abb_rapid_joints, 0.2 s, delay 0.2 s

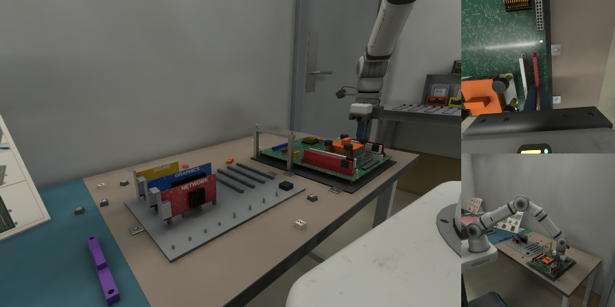R joints 48 52 84 0 44 -55, 476 -464 53, 0 0 -100, 12 -99 0, 6. Torso joints 514. Base. Camera 83 274 268, 81 -50 -32, -54 -84 -3
MoveAbsJ [48.2,51.9,83.8,0.1,44.5,-55.2], vmax, fine, tool0;
g_MoveTo 5.7;
Set_torso [513.6];
Set_base [0.0,0.0,0.0];

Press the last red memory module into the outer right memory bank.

MoveAbsJ [48.1,51.9,83.6,0.1,44.6,-55.1], vmax, fine, tool0;
g_MoveTo 20.7;
Set_base [0.2,0.0,0.0];
